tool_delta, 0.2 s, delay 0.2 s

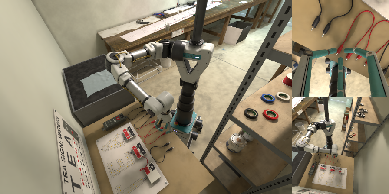R 39 797 450, 0 100 0, -52 0 85, 25, tips 0 -19 199, 16 10 199, -16 10 200. Base. Camera 835, -8 72 69, 99 11 0

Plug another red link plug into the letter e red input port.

R500500517500500500501t500500500i500500500m500500500
